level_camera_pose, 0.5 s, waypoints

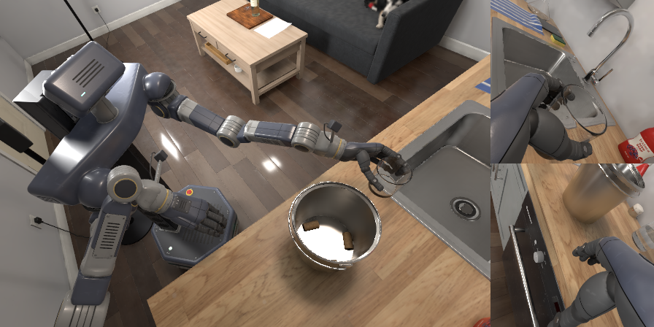R -203 628 247, 0 100 0, 98 0 -19, 96, tips 15 -12 123, 21 106 124, 4 106 125, -13 107 122, -28 104 102. L 295 584 314, 47 26 -84, -87 0 -49, 69, tips 15 -7 125, 21 -90 126, 4 -91 125, -12 -91 121, -28 -91 108. Camera 728, -11 83 55, 99 13 0
R449657312500600500598500481096t500500500i500500500m500500500r500500500l500500500 L574646328547526416413500451069t500500500i500500500m500500500r500500500l500500500

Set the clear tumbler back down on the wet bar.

L576665326547525415413500451054t502480499i500511501m500503501r501503500
